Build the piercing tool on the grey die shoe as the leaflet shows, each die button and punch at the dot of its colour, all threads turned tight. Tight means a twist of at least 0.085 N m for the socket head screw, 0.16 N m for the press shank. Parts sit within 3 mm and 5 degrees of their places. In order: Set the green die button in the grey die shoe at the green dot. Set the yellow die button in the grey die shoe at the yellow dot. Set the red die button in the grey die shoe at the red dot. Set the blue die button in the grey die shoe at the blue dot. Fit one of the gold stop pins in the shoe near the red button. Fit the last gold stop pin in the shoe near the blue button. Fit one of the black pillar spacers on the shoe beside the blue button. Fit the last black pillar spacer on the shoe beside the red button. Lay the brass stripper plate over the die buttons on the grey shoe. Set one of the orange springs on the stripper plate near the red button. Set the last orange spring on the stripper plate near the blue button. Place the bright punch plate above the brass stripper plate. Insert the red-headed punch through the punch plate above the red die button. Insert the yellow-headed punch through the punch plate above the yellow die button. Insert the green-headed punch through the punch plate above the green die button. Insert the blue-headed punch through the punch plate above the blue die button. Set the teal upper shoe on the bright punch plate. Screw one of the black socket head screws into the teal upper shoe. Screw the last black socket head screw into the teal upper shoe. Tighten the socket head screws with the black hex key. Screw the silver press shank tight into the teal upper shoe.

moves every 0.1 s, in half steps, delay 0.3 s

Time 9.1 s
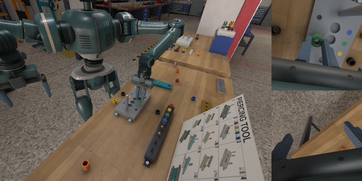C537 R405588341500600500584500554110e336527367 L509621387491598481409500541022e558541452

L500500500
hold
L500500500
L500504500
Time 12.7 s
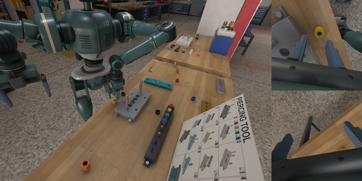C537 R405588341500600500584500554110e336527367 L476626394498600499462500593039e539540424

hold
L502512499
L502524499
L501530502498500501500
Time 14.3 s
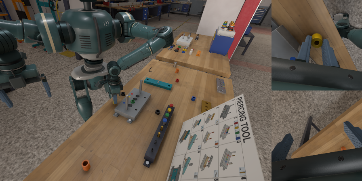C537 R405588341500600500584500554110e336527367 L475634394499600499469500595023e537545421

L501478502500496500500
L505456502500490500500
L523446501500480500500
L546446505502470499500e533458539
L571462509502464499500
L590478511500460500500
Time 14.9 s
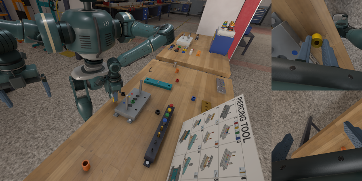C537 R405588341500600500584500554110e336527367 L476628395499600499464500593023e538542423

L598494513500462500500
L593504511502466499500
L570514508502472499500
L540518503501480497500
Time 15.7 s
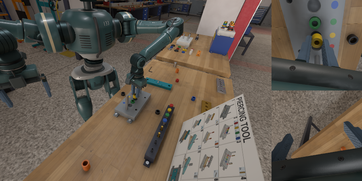C537 R405588341500600500584500554110e336527367 L505623398500600500426500567023e555537445

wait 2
L500502500
L500506500
L499510498
L499512498498500501500
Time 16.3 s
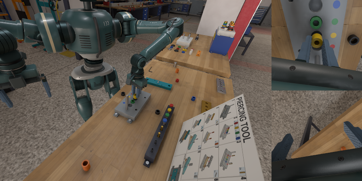C537 R405588341500600500584500554110e336527367 L505624398500600500426500567023e555538445

L500512500
L500512500e498500496
L500510500
L500510500
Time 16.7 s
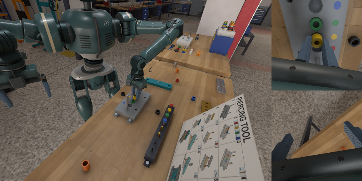C537 R405588341500600500584500554110e336527367 L505626397500600500426500567023e555539445

L500512500
L500512500
hold
L500502500
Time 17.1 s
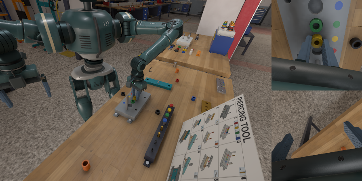C537 R405588341500600500584500554110e336527367 L505628397500600499426500567023e554539444

hold
hold
L500500500
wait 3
L500500500500500500510
hold
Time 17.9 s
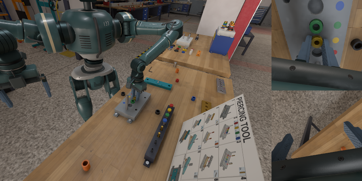C537 R405588341500600500584500554110e336527367 L505629397500600499426500567023e554540444

hold
hold
hold
hold
L502488499
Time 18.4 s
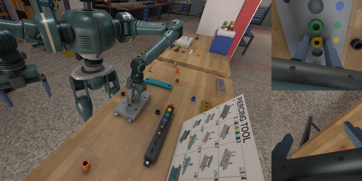C537 R405588341500600500584500554110e336527367 L505629397500600499426500567033e554540444

L508472498500502500500
L526458493498508501500
L544454492496514502500
L566454505497518504500
L580460523497522504500
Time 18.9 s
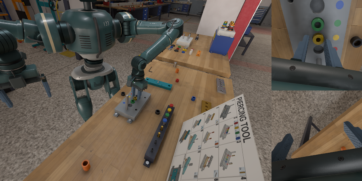C537 R405588341500600500584500554110e336527367 L507625397499600499427500568033e555539445

L585472540496524505500
L585484552496524505500e519506603
L583492562498522505500e513508609
L578498565497522504500
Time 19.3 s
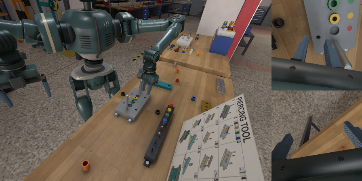C537 R405588341500600500584500554110e336527367 L524615401496600496439501579033e561536465

L576506570497522504500
L573508572499520503500
L569512574500520504500
L569514574500520504507
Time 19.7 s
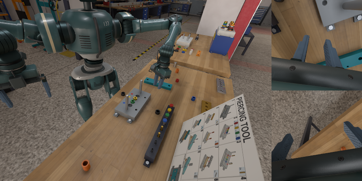C537 R405588341500600500584500554110e336527367 L540614413492600495451501587033e563538483

L569516577499518503500
L569516577497518504500
L569516577498520505500
L569516577500520504500
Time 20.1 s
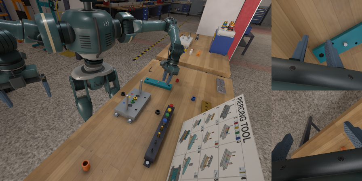C537 R405588341500600500584500554110e336527367 L555617429488599495464500593040e560545503

L568518575499518503500
L569520577500518504500
L565522574500520504500
L562522569500520504500
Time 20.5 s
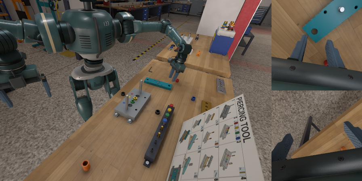C537 R405588341500600500584500554110e336527367 L570621445484599496478501597040e555550516

L549522553501516502500
L532520535501512502500
L514512517
L506504506
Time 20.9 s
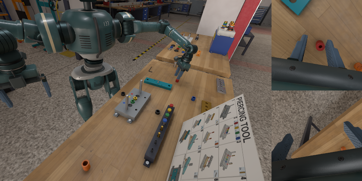C537 R405588341500600500584500554110e336527367 L584625461480598498491501600040e552552521

hold
hold
L501512497
L503524496
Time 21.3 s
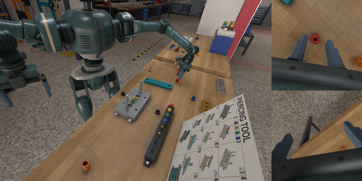C537 R405588341500600500584500554110e336527367 L587627464479598499495500600040e552552521

L502528499
L502522499
L500514500
hold
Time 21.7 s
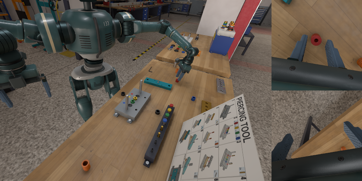C537 R405588341500600500584500554110e336527367 L588631464479598499495500600040e553552519

L500500500
L500498500500500500473
hold
hold
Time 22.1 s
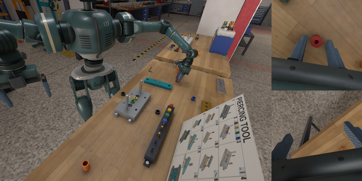C537 R405588341500600500584500554110e336527367 L588633464479598499495500600040e554552518

hold
hold
hold
hold
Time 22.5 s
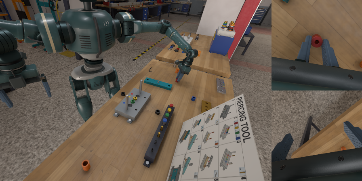C537 R405588341500600500584500554110e336527367 L588633464479598499495500600023e554552518

hold
L499482498500504500500
L497464495500508500500
L483458482500518500500
L469462469500528500500
L458468457500534500500
